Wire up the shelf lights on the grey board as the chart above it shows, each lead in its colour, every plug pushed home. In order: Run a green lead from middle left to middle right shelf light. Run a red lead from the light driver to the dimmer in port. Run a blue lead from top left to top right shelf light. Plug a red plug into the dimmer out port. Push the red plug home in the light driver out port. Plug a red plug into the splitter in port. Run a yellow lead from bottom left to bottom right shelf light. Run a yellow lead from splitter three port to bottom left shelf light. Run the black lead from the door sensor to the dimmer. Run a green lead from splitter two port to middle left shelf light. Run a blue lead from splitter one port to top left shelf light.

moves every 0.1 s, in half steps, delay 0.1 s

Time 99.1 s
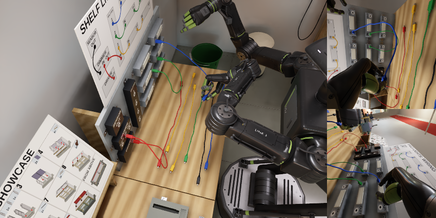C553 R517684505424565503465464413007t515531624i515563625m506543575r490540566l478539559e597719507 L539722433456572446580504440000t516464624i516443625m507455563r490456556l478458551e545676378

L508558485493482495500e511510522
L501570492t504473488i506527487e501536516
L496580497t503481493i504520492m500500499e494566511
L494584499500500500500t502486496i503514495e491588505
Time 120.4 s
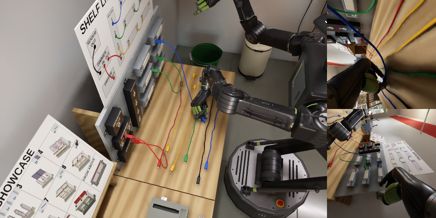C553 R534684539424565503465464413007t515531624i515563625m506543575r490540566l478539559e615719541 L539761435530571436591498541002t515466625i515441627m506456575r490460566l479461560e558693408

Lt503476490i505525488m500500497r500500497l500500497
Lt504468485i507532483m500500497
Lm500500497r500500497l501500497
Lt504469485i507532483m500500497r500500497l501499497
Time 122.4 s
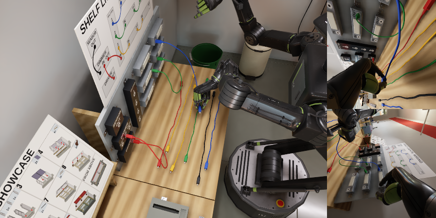C553 R534684531425566501467463413007t515531624i515563625m506543575r490540566l478539559e613721539 L533742439483579441599516494001t515465624i517443626m507455563r490457556l478458551e557671397

R501498480500498500500 L491470503508534513500
R501496480500498500500 L493470503508532513500
R502496478500498498500 L493470503508532513500
R501498480500498498500 L491470503508532513500
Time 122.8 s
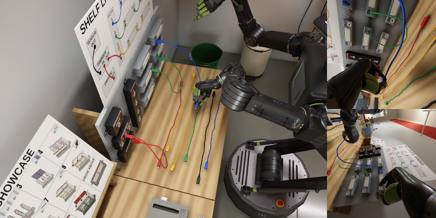C553 R534684526425566500468463412007t515531624i515563625m506543575r490540566l478539559e612722538 L530735440461578452591528470001t515465624i517443626m507455563r490457556l478458551e557665390

R501498480498498500500 L490472500506534513500
R502498478498498500500 L492472501506534513500
R502498478500498500500 L491470503508532513500t503484495i502515495
R502498478500498500500 L489466504508532513500
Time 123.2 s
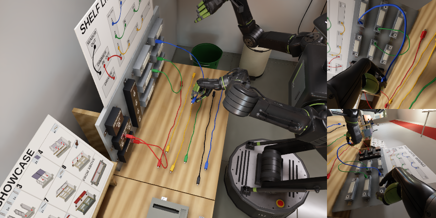C553 R534684522425566498469463412007t515531624i515563625m506543575r490540566l478539559e611722537 L527729442442576469578538450001t515465624i517443626m507455563r490457556l478458551e558661380

R502498478 L485462508506534513500
R500498474498498500500 L479456515504536511500
R500498472498498502500 L476448521502536511500t503483494i502518493
R500498472498498502500 L474444524501534508500t503480492i503521491e514480452
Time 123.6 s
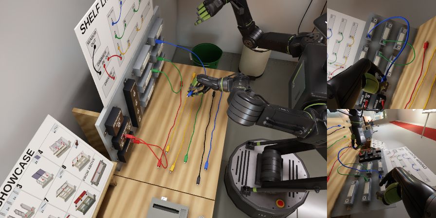C553 R534684517425566496471462412007t515531624i515563625m506543575r490540566l478539559e610724535 L523720446430570489558547433001t516465624i516442626m507455563r490457556l478458551e560657368

R500498472498498502500 L472442526501536508500t504477491i505524490e515482454
R499498469498498502500 L471440528503536509500t504474489i505526488e514490454
R499498469498500502500 L471442528503536509500t504471487i506529486e511496459
R501498470498500502500 L469440527503536509500t504468485i506531484
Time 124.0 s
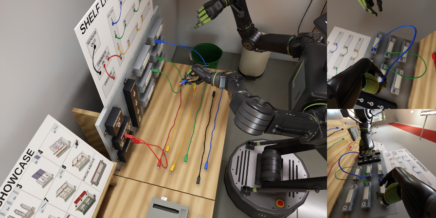C553 R534684512425565494472460413007t515531624i515563625m506543575r490540566l478539559e609725534 L517709452425566506538550422001t516464624i516443626m507455563r490457556l478458551e562654361

R500498472497498504500 L469440527501536508500
R499500471 L469440527501536508500e505502483
R496500473498500502500 L467442527503536509500i506532483e500506490
R485498481498500500500 L459452526501536504500
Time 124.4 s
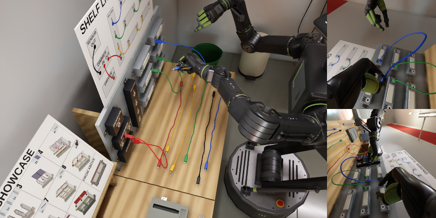C553 R533684505424564493473458413007t515531624i515563625m506543575r490540566l478539559e608727531 L509695460426560530508552415000t516464624i516443626m507455563r490457556l478458551e564654355

R469498491498498500500 L450464524498536502500
R451500500498498498500 L438478522496534499500
R444500507 L434490518494532497500
R454498509500498498500 L449494512496524497500
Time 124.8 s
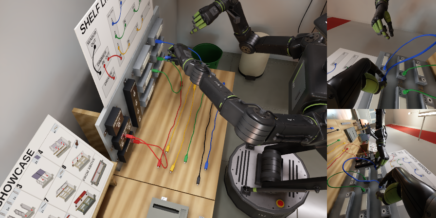C553 R524685504425565491473457414007t515531624i515563625m506543575r490540566l478539559e604724528 L496688466436561547485550415000t516464624i516443626m507455563r490457556l478458551e559660359

R473496506 L472494508498516500500
R492496501 L491494503500508500500
Lt504472487i505529486
R502498498 L502498498t503480492i503521491r500499499l500500499
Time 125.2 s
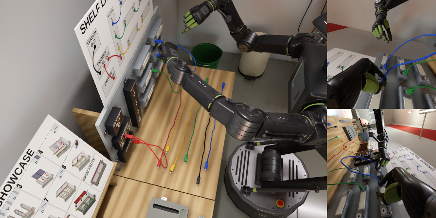C553 R519685505425566490474458413007t515531624i515563625m506543575r490540566l478539559e602721527 L491688468441562553477549416000t516464624i516443626m507455563r490457556l478458551e557663363

Lt502486495i502515494m500500499
Li499516493
Lt506487496i493517493
Lt508486495i499517493m500500501l501500501
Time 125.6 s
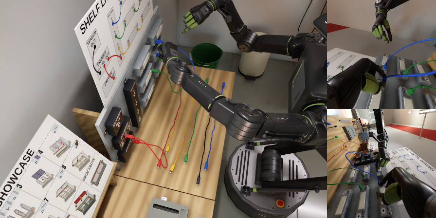C553 R518685505425565491474458413007t515531624i515563625m506543575r490540566l478539559e602721527 L490688468441562553477549416000t513464624i518442626m507455562r490457555l478458550e557664363

Li501515495
hold
hold
L498496500500502500500t501485495
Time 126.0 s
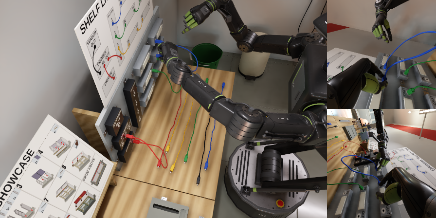C553 R519685505425565491474458413007t515531624i515563625m506543575r490540566l478539559e602722527 L491688468441562553477549416001t519465624i516442626m507455563r490456555l478458551e557663363

L494496501
L489496504500504500500
L485494508500506500500t499485495i503516494
L487496506500506500500
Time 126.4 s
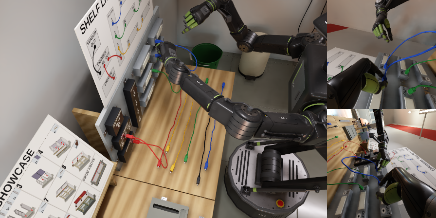C553 R518685505425565491474458413007t515531624i515563625m506543575r490540566l478539559e602722527 L488687468443562554475549417001t519465624i516442626m507455563r490456555l478458551e556665366

L489496504
L491496503
L494496501
L494498499500500502500
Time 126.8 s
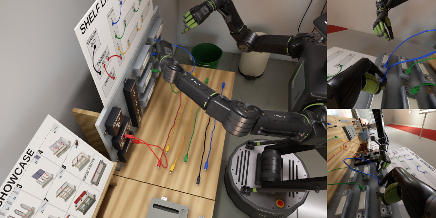C553 R519685505425565491474458413007t515531624i515563625m506543575r490540566l478539559e602722527 L486687470444562555473549417001t518465624i516443626m507455563r490456555l478458551e556666369

L492500499502502502500t500482493i503519492
L488502496502504502500t500483494i502517493
L488500496t501480493i503520492
L488500496499502504500t501477491i504523490
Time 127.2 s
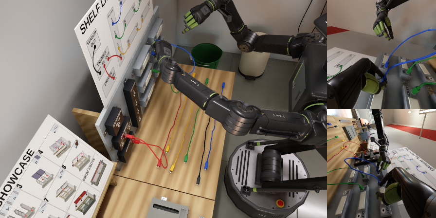C553 R519685505425565491474458413007t515531624i515563625m506543575r490540566l478539559e602721527 L485687470445561557470550418001t517465624i516443626m507455563r490456555l478458551e555668371

L488500496t501474489i505526488
Lt501472487i505529485
Lt501469485i505532483
hold
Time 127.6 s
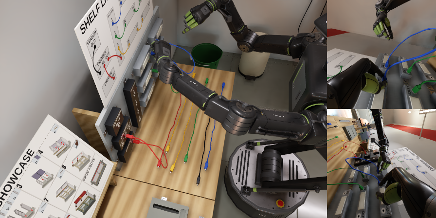C553 R519685505425565491474458413007t515531624i515563625m506543575r490540566l478539559e602721527 L484686470445560558468549419000t518464624i517443626m507455563r490456555l478458551e555669371

Lt501470486
hold
L490504496502502502500
L488506496501506504500
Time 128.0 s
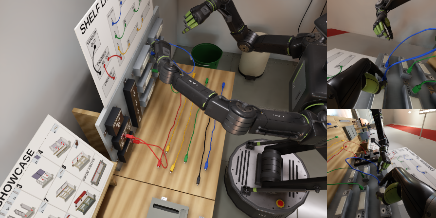C553 R519685505425565491474458413007t515531624i515563625m506543575r490540566l478539559e602721527 L484687470445560559467549419000t518464624i516443626m507455563r490456555l478458551e554669371

L488506496501506504500
L486504498501504504500
L484502499
L484502499
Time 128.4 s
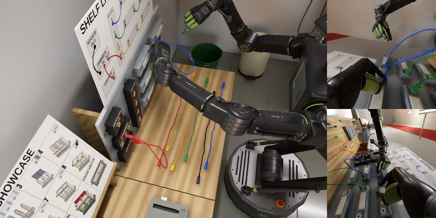C553 R519685504425565491474458413007t515531624i515563625m506543575r490540566l478539559e602721527 L484687470447558562462549422000t518464624i516443626m507455563r490456555l478458551e554672373

L482502499
L484502499
hold
L486502496
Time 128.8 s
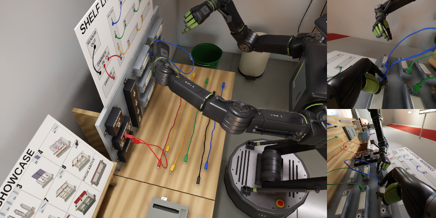C553 R519685505425565491474458413007t515531624i515563625m506543575r490540566l478539559e602721527 L483687470447558562462549422000t519463624i516442626m507455563r490456555l478458551e553672374

hold
Lt499470486i506533483
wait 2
L490502496
L496500497
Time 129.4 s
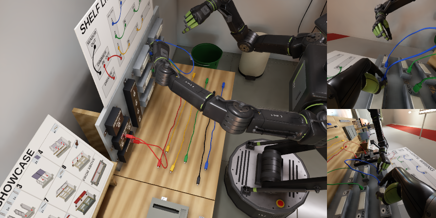C553 R519685505425565491474458413007t515531624i515563625m506543575r490540566l478539559e602721527 L483687470447558562462549421000t518463624i516442626m507455563r490456555l478458551e553672374

L500500498
L506500499t499475489i506529486
L506498499t499489496i502513495
Lt501501500i500499500
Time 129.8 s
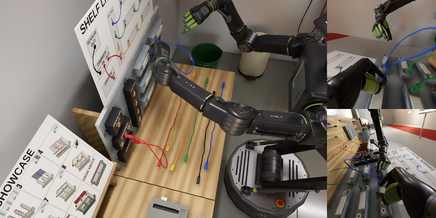C553 R518685505425565491474458413007t515531624i515563625m506543575r490540566l478539559e602721527 L483687470446558561463549421000t517463624i516442626m507455563r490456555l478458551e554671372

L504498499t501503500i500497500
Lt501504500i500496500
Lt500510500i500490499m500502503r500502504l500501503
Lt499509500m500501504r500501503
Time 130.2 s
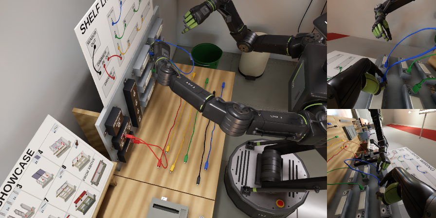C553 R518685505425565491474458413007t515531624i515563625m506543575r490540566l478539559e602722527 L483687470446558561463549421005t517467624i516438626m507455563r490457555l478458551e554671372

Lt498506500i499495499m500501508r500502507l501502506
Lt498501500m500501507r500501503l500501504
L507494495m499500506l500500503
L514490490m499500502r500500502l500500502
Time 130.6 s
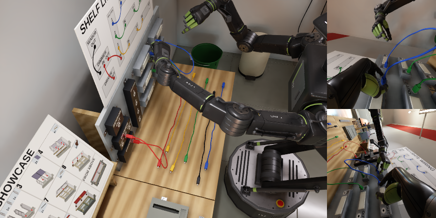C553 R518685505425565491474458413007t515531624i515563625m506543575r490540566l478539559e602722527 L484687470446558561463549421015t515474624i515431625m507457571r490459562l478460556e554671371

R504496499 L523484483m500500502
R507496497 L534480477502500500500t500498500i500502500m500500502r500501504l501501503
R517492495496504499500 L549480473507496505500t500496500i500504500r500501503
R532490493494506499500 L563488474513492508500m500499501
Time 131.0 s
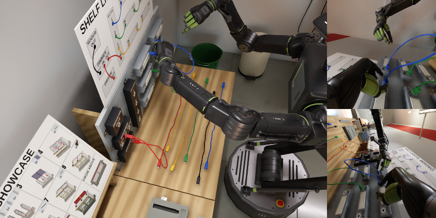C553 R519685505425565491474458413007t515531624i515563625m506543575r490540566l478539559e602722527 L488685467446558561463549421014t515474624i515432625m506457573r490459564l478460558e555668365

R548486489492508499500e512520502 L577496474520490511500i500504500
R558482489488510498500 L587502473526488514500t500496499i501505499l500500499
R563482488486510498500 L591506474528488517500t500500501i500501500l500500499
R563482488488510498500 L593506476528486517500t500493498i501508498m500500499r500500499
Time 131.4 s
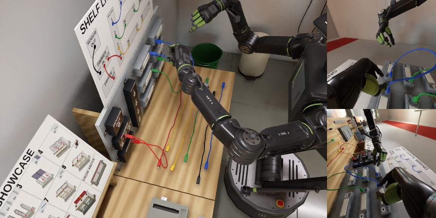C553 R528682503425566491468452418007t515531624i515563625m506543575r490540566l478539559e605726528 L504683462436544564465557426008t515470624i515436625m506457574r490460566l479461560e558676346

R560484489488510498500 L589504478528486517500t500501501i500499501m499500500r500500501
R558484491488510498500 L582502479526488516500t501491498i501508498m500500499r500500499
R546486491490508498500 L564502482520490511500t500503501i499496501m500500501r500500501l500500501
R532490493494504497500 L544500489515492508500e510554500
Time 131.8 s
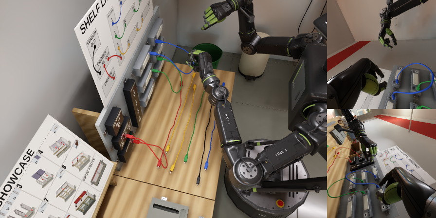C553 R543678501425566491460445427007t515531624i515563625m506543575r490540566l478539559e610729531 L524684456424520562465567435001t516465623i516441624m506456573r490460566l478461559e562705336

R517494497 L523500496e504524501
L508500499504500503500e502512502
R502500500500500500500
Lt500501500
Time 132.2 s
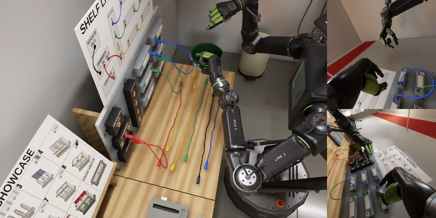C553 R546678500426566491459444428007t515531624i515563625m506543575r490540566l478539559e610729532 L528684455422514561464569437007t515469624i515437625m506456575r490460566l478461560e562708336

R502498498
hold
L504498501
R502498500 L504500503
L504500503
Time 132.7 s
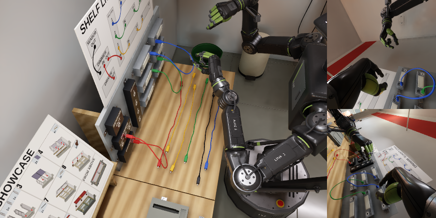C553 R546678500426566491459444428007t515531624i515563625m506543575r490540566l478539559e610729532 L528684455422514561464569437007t515469624i515437625m506456575r490460566l478461560e562708337

hold
hold
hold
B501506500
B504519500
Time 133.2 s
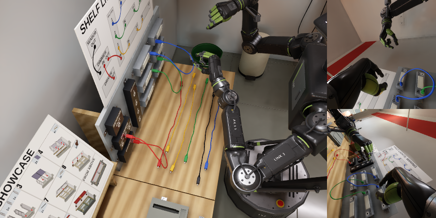C553 R546678500426566490459444428007t515531624i515563625m506543575r490540566l478539559e610729531 L528684455422515561464569437007t515469624i515437625m506456575r490460566l478461560e562708336

R501496492 B507534500
B509545500
B510551500
R501498496 B510552500
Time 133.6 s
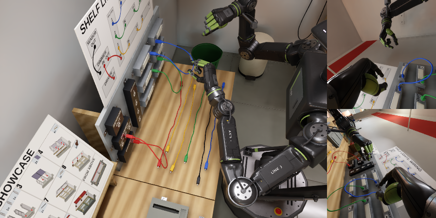C553 R537678482426566491459444428007t515531624i515563625m506543575r490540566l478539559e601728514 L519684437422515561464569437007t515469624i515437625m506456575r490460566l478461560e554709319

B509547500
B507537500
B504523500
B502509500
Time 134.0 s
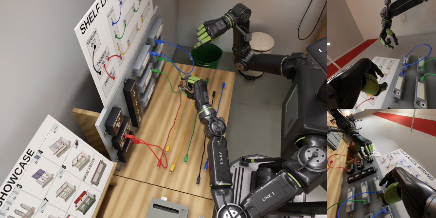C553 R529678466426566491459444428007t515531624i515563625m506543575r490540566l478539559e594729499 L511684421422514561464570438007t515469624i515437625m506456575r490460566l478461560e546708304

L509496509498500500500
L505496507
hold
hold
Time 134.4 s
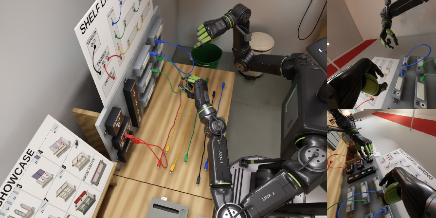C553 R530678468426566491459444428007t515531624i515563625m506543575r490540566l478539559e594729499 L512684423422515561464569437007t515469624i515437625m506456575r490460566l478461560e546708304

hold
hold
hold
hold
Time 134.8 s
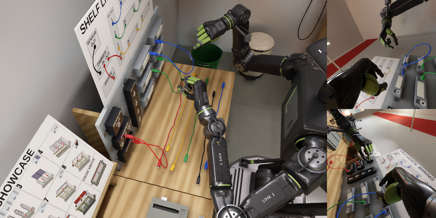C553 R530678467426566491459444428007t515531624i515563625m506543575r490540566l478539559e594729499 L512684422422515561464569437007t515469624i515437625m506456575r490460566l478461560e546708304

R504494499500502498500 L504496503502496500500
R505488497501504492500 L506494503504488499500
R505478495502506486500 L507492505507480497500
R507472495503508484500 L509490508509472497500
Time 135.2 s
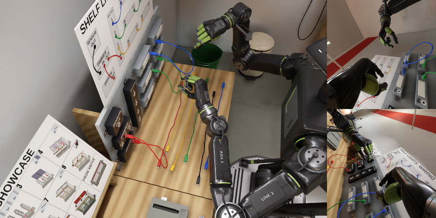C553 R530676467430571493454447429007t515531624i515563625m506543575r490540566l478539559e592724500 L512683423417515554471571436008t515469624i515437625m506456575r490460566l478461560e544709307

R509474497503512482500 L509494506509468495500
R510480502503514482500t500498500i499502500 L508504501509468493500t500502500i500498500
R513494508506520487500 L504524488504468490500
R514510516508526491500i500502500e521484524 L500546478498470486500e496520524
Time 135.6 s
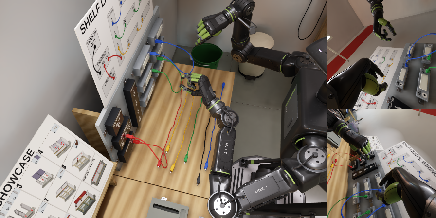C553 R532673468439579504439456434009t515529624i515564625m506543575r490540566l478539559e590714503 L513686422407517534490575435009t515471624i515436625m506456575r490460566l478461560e541713317

R516522525507532495500i500501500e539494535 L497560469497470483500e502524514
R517530531509534497500e540504531 L495570465495470481500e506532511
R515534533509534497500e533508523 L494574463493472481500e509534508
R513534530509534495500e534502526 L492574462493472481500e509532508
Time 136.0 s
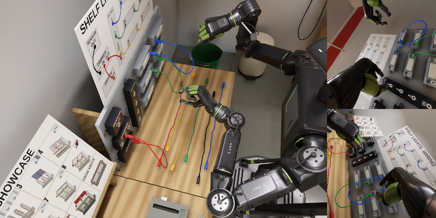C553 R535680476445580523423462449010t515529624i515564625m506543575r490540566l478539559e598714509 L512701414406531512515572433010t515471624i515435625m506456575r490460566l478461560e542719319

R513534530509534495500e540494529 L490574462495470479500e508532511
R515534531509534497500e535496522 L492572462495470479500
R516540525509532495500e528498517 L498566463493472479500
R517548519509532491500e527492519 L502556462491474478500
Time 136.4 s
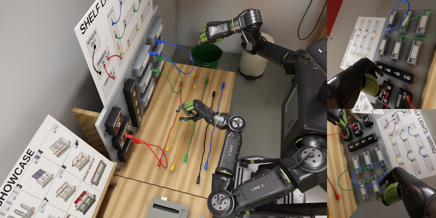C553 R538687483454579539412466466010t515529624i515564625m506543575r490540566l478539559e604714514 L510716406410544493538566435010t515471624i515435625m506456575r490460566l478461560e544724321

R517560509510530487500e524490516 L510542461489474478500
R518570499508526485500e520488513 L520528461487474478500
R519580495509524483500e517484511 L524520461488476476500
R519580495509524481500e509478509 L524518461488476476500
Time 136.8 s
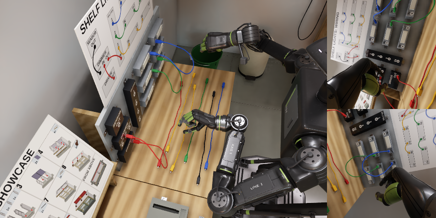C553 R543704485474580555403479486010t515529624i515564625m506543575r490540566l478539559e610711518 L514727396424558470563551441010t515471624i515435625m506456575r490460566l478461560e545729325

R515566494506520485500e501478506 L521514467491480480500e508522524
R513552494504516486500e496484501 L518510477492486485500e543580537
R513546494504514488500e492488499 L516508478492486487500e574616554
R513554494506516489500e486488496 L517512470492482485500e592618569
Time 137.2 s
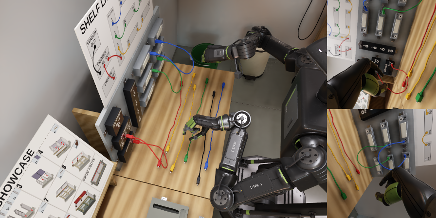C553 R547718485491579561401489499010t515529624i515564625m506543575r490540566l478539559e610707519 L519730390437566458576538446010t515471624i515435625m506456575r490460566l478461560e553744334

R515570494506522485500e479486493 L520516463489478482500e604604584
R515580494507524481500e473472492 L521522459487476480500e604580585
R513582492509522483500e467458489 L519524458487476478500e589552577
R506578491508520487500e462464484 L504534460487476480500e570532556
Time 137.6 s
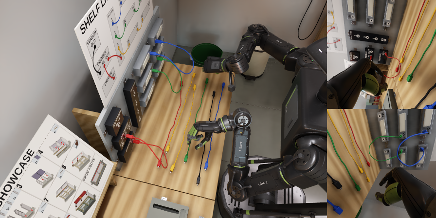C553 R551735484511575565401501515010t515529624i515564625m506543575r490540566l478539559e604701517 L524735381457570443589520458010t515471624i515435625m506456575r490460566l478461560e574761351

R491572491507514493500e461480478 L483546465489478482500e543518523
R475564490506508499500e461492476 L462558472491482482500
R461556492504504503500e464502474 L445566477494484485500
R448544496503500505500 L435560486496488489500
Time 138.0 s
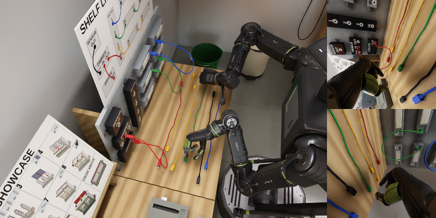C553 R546750483518571568403502523010t515529624i515564625m506543575r490540566l478539559e595699511 L517748374477571433596504471010t515471624i515435625m506456575r490460566l478461560e580764353

R439528502 L432542497497492493500
R431516511502498502500 L430520507499496496500e461478502
R424506518 L428506517e455472505
R422500522 L428498519
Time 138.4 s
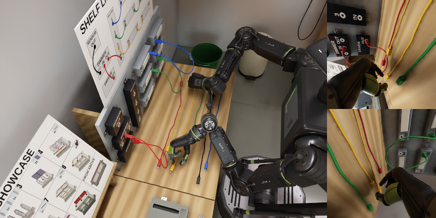C553 R530755485517570569403500523010t515529624i515564625m506543575r490540566l478539559e590700506 L501755375483570431597499475010t515471624i515435625m506456575r490460566l478461560e573760354

R424496522 L430496519
R438498518 L443496517
R458496511 L461496514
R477496504500500502500 L479494507
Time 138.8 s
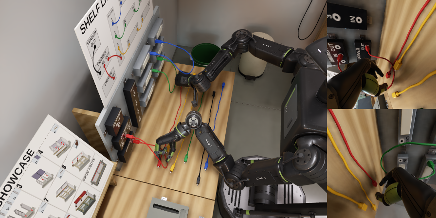C553 R516755489517570569403501523010t515529624i515564625m506543575r490540566l478539559e586701502 L489755379484571431597499475010t515471624i515435625m506456575r490460566l478461560e566755358

R492496501
L500496500
hold
hold
hold
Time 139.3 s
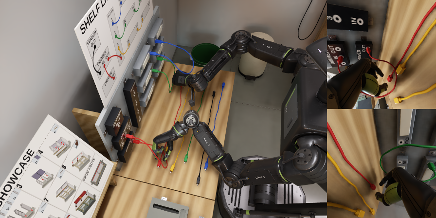C553 R515755490516571569403500523010t515529624i515564625m506543575r490540566l478539559e585701502 L488755379483571432597500475010t515471624i515435625m506456575r490460566l478461560e566754359

hold
R500498498 L499496496
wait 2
R502498498
hold
R502498498500498500500
